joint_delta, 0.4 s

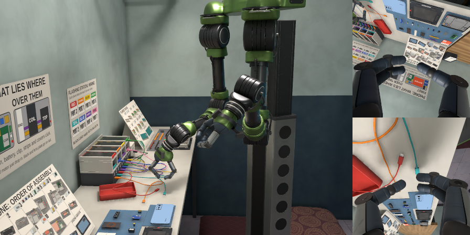R joints -32 -14 99 -37 -55 -104, 419 -64 69, 15 17 -97, -90 44 -6, 19, tips 0 -19 130, 12 17 131, -12 18 130. L joints 55 4 131 27 -95 -136, 426 450 396, 56 -47 -68, 41 87 -26, 20, tips 0 19 129, 12 -18 130, -12 -18 131. Torso joints 779. Base. Camera 812 1474 735, -28 -93 -23, -95 30 -3

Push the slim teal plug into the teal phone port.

R463515452470529519499t500500500i500500500m500500499 L500500500501500500499t500500501i500499500m500500500 B500500500
